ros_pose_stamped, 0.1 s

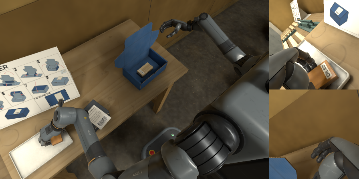R 620 -276 941, 10 91 -41, 99 -11 -1, 52, tips 17 12 124, 27 81 125, 6 81 125, -16 82 121. L 506 557 822, 0 0 -100, -21 -98 0, 52, tips 17 -14 123, 27 -82 125, 6 -84 124, -16 -83 121. Base. Camera 130 406 1694, 34 -33 -88, -62 -78 5
right_pose: {position: {x: 0.6200, y: -0.2762, z: 0.9415}, orientation: {x: -0.627, y: -0.558, z: -0.404, w: 0.365}}
right_gripper: {position: 0.0521}
right_thumb: {thumb_x: 0.0167, thumb_y: 0.0121, thumb_z: 0.1238}
right_index: {index_x: 0.0266, index_y: 0.0808, index_z: 0.1248}
right_middle: {middle_x: 0.0056, middle_y: 0.0805, middle_z: 0.1245}
right_ring: {ring_x: -0.0157, ring_y: 0.0815, ring_z: 0.1212}
left_pose: {position: {x: 0.5062, y: 0.5572, z: 0.8222}, orientation: {x: -0.995, y: 0.105, z: -0.001, w: 0.000}}
left_gripper: {position: 0.0521}
left_thumb: {thumb_x: 0.0169, thumb_y: -0.0145, thumb_z: 0.1234}
left_index: {index_x: 0.0268, index_y: -0.0819, index_z: 0.1246}
left_middle: {middle_x: 0.0056, middle_y: -0.0843, middle_z: 0.1243}
left_ring: {ring_x: -0.0158, ring_y: -0.0833, ring_z: 0.1212}
base: {forward: 0.0000, left: 0.0000, turn_left: 0.000}

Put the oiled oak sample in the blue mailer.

right_pose: {position: {x: 0.6199, y: -0.2762, z: 0.9416}, orientation: {x: -0.627, y: -0.558, z: -0.404, w: 0.365}}
right_thumb: {thumb_x: 0.0167, thumb_y: 0.0129, thumb_z: 0.1238}
right_index: {index_x: 0.0266, index_y: 0.0811, index_z: 0.1250}
right_middle: {middle_x: 0.0056, middle_y: 0.0802, middle_z: 0.1245}
right_ring: {ring_x: -0.0160, ring_y: 0.0813, ring_z: 0.1212}
left_pose: {position: {x: 0.5062, y: 0.5571, z: 0.8225}, orientation: {x: -0.995, y: 0.105, z: -0.001, w: 0.000}}
left_gripper: {position: 0.0511}
left_thumb: {thumb_x: 0.0169, thumb_y: -0.0148, thumb_z: 0.1234}
left_index: {index_x: 0.0270, index_y: -0.0809, index_z: 0.1246}
left_middle: {middle_x: 0.0056, middle_y: -0.0835, middle_z: 0.1243}
left_ring: {ring_x: -0.0159, ring_y: -0.0804, ring_z: 0.1212}
base: {forward: 0.0002, left: 0.0000, turn_left: 0.000}
